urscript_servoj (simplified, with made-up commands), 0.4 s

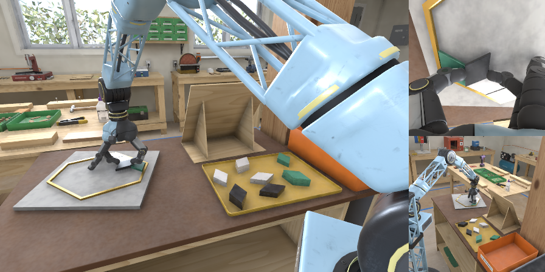R joints 20 51 -4 82 5 47 -54, 784 -296 910, 1 0 -100, 88 47 1, 38, tips 0 -33 158, 30 111 168, 0 29 160, -30 110 168. Torso joints 544. Base. Camera 197 210 1329, 41 -82 -39, -89 -45 1
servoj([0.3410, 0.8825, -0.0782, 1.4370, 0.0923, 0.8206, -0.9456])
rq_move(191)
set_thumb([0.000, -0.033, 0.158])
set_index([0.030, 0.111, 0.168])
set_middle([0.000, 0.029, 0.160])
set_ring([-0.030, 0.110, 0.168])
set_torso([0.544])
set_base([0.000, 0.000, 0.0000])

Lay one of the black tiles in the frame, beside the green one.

servoj([0.3408, 0.8833, -0.0781, 1.4368, 0.0923, 0.8192, -0.9453])
rq_move(197)
set_thumb([0.000, -0.031, 0.157])
set_index([0.030, 0.114, 0.166])
set_middle([0.000, 0.027, 0.160])
set_ring([-0.030, 0.111, 0.168])
